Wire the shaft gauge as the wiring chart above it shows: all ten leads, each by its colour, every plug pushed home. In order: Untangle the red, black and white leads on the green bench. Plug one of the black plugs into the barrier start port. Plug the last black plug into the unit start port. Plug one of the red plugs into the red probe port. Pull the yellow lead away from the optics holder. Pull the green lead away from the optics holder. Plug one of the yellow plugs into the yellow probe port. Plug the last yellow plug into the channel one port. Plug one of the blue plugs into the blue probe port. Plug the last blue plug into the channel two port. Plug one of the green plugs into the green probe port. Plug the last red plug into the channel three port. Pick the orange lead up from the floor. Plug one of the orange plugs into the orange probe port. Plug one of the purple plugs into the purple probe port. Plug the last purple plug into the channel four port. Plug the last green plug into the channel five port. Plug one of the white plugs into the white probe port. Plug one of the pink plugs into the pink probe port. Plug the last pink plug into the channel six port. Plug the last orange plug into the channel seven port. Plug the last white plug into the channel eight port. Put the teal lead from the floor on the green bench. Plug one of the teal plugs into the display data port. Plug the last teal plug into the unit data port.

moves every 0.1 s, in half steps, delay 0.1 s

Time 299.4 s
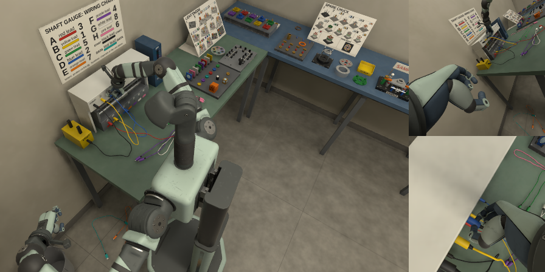C552 R397755506434569470542567561002t513528590i515548591m505538552r491536547e476677474 L393750340512591540535534413013t514479590i514442592m505463562r492466556e447726261

R495496503
R498498502
R500498502
R500498502
R500498502
hold
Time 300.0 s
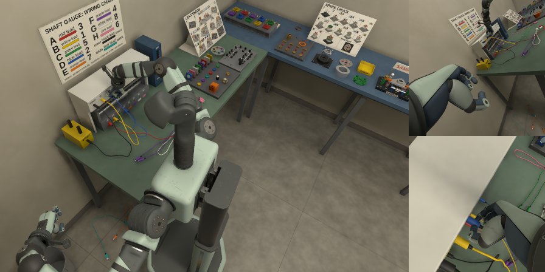C552 R398755506433568470541567562002t514528590i515548591m505538552r491536547e476677474 L392750340512591540535534413013t514479590i514442592m505463562r492466556e447726261

hold
Rt503510495i502490494
Rt500502499i500498499
Rt500499500i500500501
Ri500501500
Rt500499500
Ri500500499
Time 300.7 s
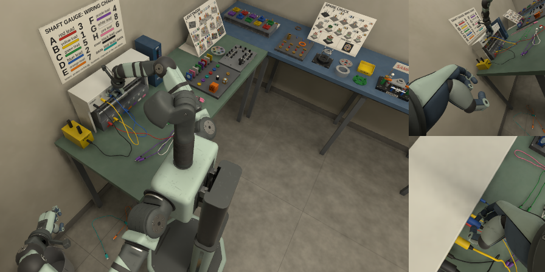C552 R397755506433568470541567562005t513526590i515550592m505538552r491536547e477676474 L392750340512591540535534413013t514479590i514442592m505463562r492466556e447726261

Rt500496501i500503499
Rt500492501i499508499m500499504r500499503
Rt501494501i499509500m500500505r500499504
Rt500498499i499505500m500500505r500499504
